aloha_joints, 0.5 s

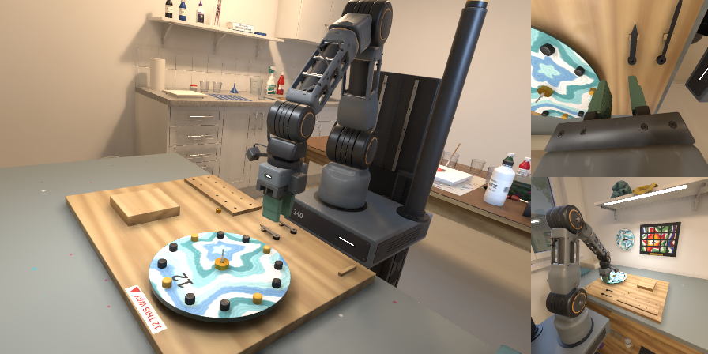R joints -13 9 125 0 46 94, 402 79 99, 0 0 -100, -99 -16 0, 29. Torso joints 486. Base. Camera 858 517 393, -64 -69 -33, -75 65 12
[-0.230, 0.151, 2.186, -0.006, 0.801, 1.641, 0.31, 0.486, 0.000, 0.000, 0.000]

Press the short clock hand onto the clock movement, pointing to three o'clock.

[-0.220, 0.169, 2.320, -0.012, 0.658, 1.805, 0.31, 0.486, 0.000, 0.000, 0.000]
